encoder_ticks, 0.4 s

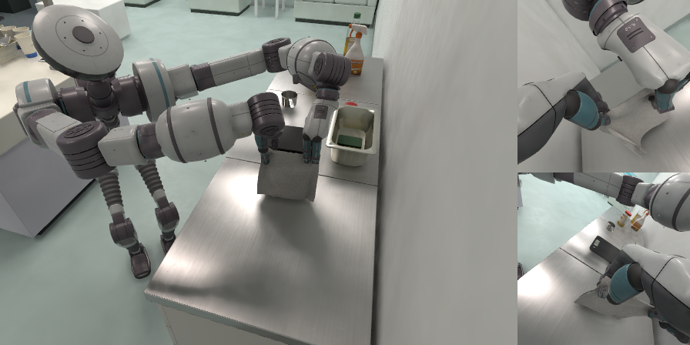R joints 139 -13 -83 56 132 -84 -65, 621 394 173, -1 1 -100, -73 68 1, 0, tips 21 47 153, 30 63 155, 5 59 153. L joints -11 105 64 92 117 -71 -27, 716 488 202, 0 0 -100, -74 67 0, 0, tips 22 -47 154, 30 -64 155, 6 -60 154. Torso joints 273. Camera 1319 -7 805, -67 36 -66, 47 88 0
3628,1899,1101,2689,3552,1092,1307,0,21,47,153,30,63,155,5,59,153,1918,3245,2781,3092,3383,1236,1742,0,22,-47,154,30,-64,155,6,-60,154,273

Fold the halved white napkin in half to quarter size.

3585,1940,1092,2675,3563,1081,1245,0,26,84,136,28,37,142,7,50,147,1870,3300,2764,3078,3390,1310,1751,0,26,-87,135,28,-37,142,7,-49,148,274
